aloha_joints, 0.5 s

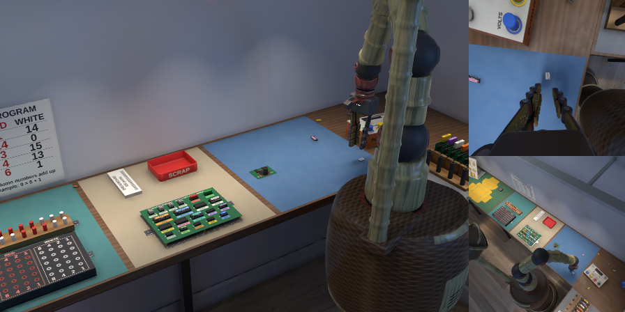R joints 47 2 38 107 2 32 49, 337 -317 87, 1 1 -100, -99 11 -1, 25. Torso joints 248. Base. Camera -520 1213 990, 60 -63 -49, -73 -69 -1
[0.813, 0.042, 0.669, 1.875, 0.028, 0.559, 0.848, 0.19, 0.248, 0.000, 0.000, 0.000]

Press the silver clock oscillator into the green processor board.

[0.853, 0.130, 0.701, 1.817, -0.005, 0.492, 0.829, 0.19, 0.248, 0.000, 0.000, 0.000]
